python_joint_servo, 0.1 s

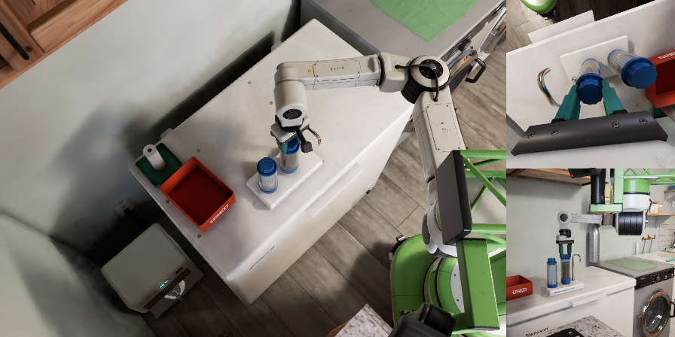R joints 92 90 -87 99 -90 93 -122, 679 -302 1060, 0 0 -100, 77 64 0, 41. Torso joints 465. Base. Camera 681 264 2204, 8 -39 -92, -100 -5 -7
arm.servo_j([1.601, 1.572, -1.521, 1.736, -1.565, 1.619, -2.126])
arm.gripper.move(0.041)
torso.move(0.465)
base.move(0.000, 0.000, 0.000)

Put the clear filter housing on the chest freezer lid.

arm.servo_j([1.601, 1.577, -1.519, 1.735, -1.560, 1.620, -2.309])
arm.gripper.move(0.002)
